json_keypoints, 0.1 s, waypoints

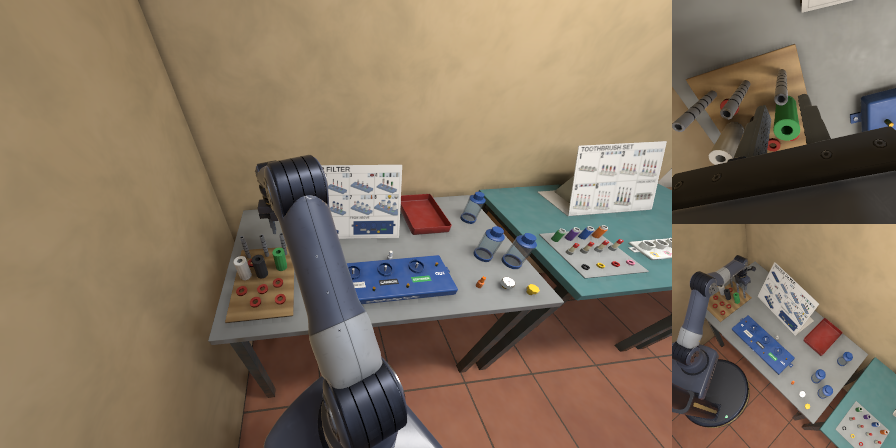R 622 -142 135, -1 1 -100, -53 -85 0, 34. Base. Camera 7 101 731, 58 -46 -67, -63 -78 0
{"arm": {"points": [622.5, -142.6, 255.4, 636.1, -119.0, 135.5, 607.5, -164.5, 135.3]}, "base": [0.0, 0.0, 0.000]}

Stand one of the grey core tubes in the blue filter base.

{"arm": {"points": [625.9, -145.7, 243.2, 639.5, -122.1, 123.3, 611.0, -167.6, 123.1]}, "base": [0.2, -0.8, 0.000]}
